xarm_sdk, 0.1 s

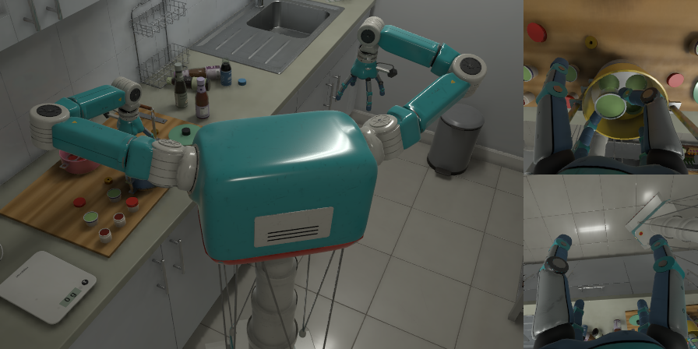R 361 -344 300, 0 0 -100, 0 100 -1, 126, tips 0 -73 123, 72 0 123, 0 72 123, -72 0 123. L 411 382 145, -1 5 -100, 99 16 0, 37, tips 0 24 123, 76 0 122, 0 -26 123, -75 0 122. Base. Camera -930 267 1167, 74 -17 -66, -21 -98 2
right.set_servo_cartesian([361.3, -343.9, 299.6, -179.7, 0.1, -180.0])
right.set_gripper_position(850)
right.move_thumb(0.0, -72.6, 123.2)
right.move_index(72.4, 0.0, 123.3)
right.move_middle(0.0, 72.4, 123.3)
right.move_ring(-72.4, 0.0, 123.3)
left.set_servo_cartesian([410.8, 382.4, 144.7, -179.7, -3.2, 99.1])
left.set_gripper_position(246)
left.move_thumb(0.0, 23.7, 122.9)
left.move_index(76.4, 0.0, 121.8)
left.move_middle(0.0, -26.3, 122.7)
left.move_ring(-75.3, 0.0, 121.5)
base.move(0.0, 0.0, 0.0)

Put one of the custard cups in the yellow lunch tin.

right.set_servo_cartesian([361.0, -343.9, 299.6, -179.7, 0.1, -180.0])
left.set_servo_cartesian([411.6, 384.4, 143.8, -179.9, -3.1, 98.8])
left.set_gripper_position(148)
left.move_thumb(0.0, 17.4, 120.9)
left.move_index(76.2, 0.0, 121.9)
left.move_middle(0.0, -16.6, 119.5)
left.move_ring(-75.4, 0.0, 121.4)
